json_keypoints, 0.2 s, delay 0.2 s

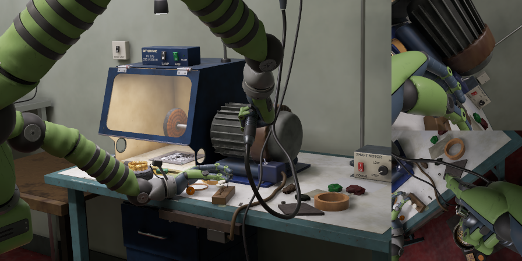R 571 -422 270, 4 85 -53, 64 -43 -64, 0, tips 73 113 91, 22 34 57, 5 35 55. L 860 -205 53, 30 -95 0, -95 -30 -11, 29, tips 15 -19 147, 23 -64 144, 6 -63 143. Camera -623 -1242 565, 78 60 -20, 60 -80 -4
{"right": {"points": [566.5, -523.7, 334.1, 564.8, -417.8, 276.9, 577.6, -426.3, 264.1], "thumb": [72.5, 112.7, 90.9], "index": [22.1, 33.9, 57.0], "middle": [5.2, 35.4, 54.8]}, "left": {"points": [823.8, -91.2, 53.0, 837.1, -212.9, 50.2, 883.6, -198.0, 55.3], "thumb": [14.8, -19.2, 146.6], "index": [23.0, -64.2, 144.0], "middle": [6.1, -62.5, 143.4]}}

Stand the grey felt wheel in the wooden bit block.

{"right": {"points": [567.7, -523.6, 334.9, 565.9, -418.1, 276.9, 578.6, -426.8, 264.2], "thumb": [73.4, 112.0, 91.2], "index": [22.4, 41.6, 56.2], "middle": [5.2, 37.1, 53.4]}, "left": {"points": [826.1, -88.7, 53.8, 841.3, -209.9, 51.1, 884.7, -195.9, 56.0], "thumb": [14.8, -20.6, 146.6], "index": [23.0, -61.1, 144.0], "middle": [6.1, -61.5, 144.6]}}
